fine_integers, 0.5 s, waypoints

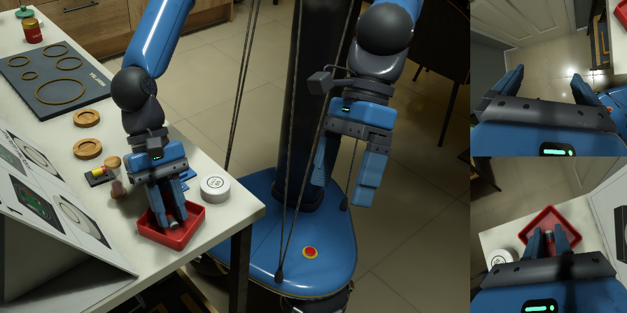R 581 35 31, 27 50 -82, 88 -47 0, 26. L 504 287 174, 57 10 -82, -52 -73 -45, 94. Camera 991 401 632, -65 -39 -65, -53 85 3
58101,3544,3115,-23517,-14134,-7325,2563,50351,28686,17371,-25601,9630,-7491,9400

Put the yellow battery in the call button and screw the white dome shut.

57599,1570,10420,-21070,-20252,-8085,2563,50352,28674,17378,-25600,9629,-7492,9400
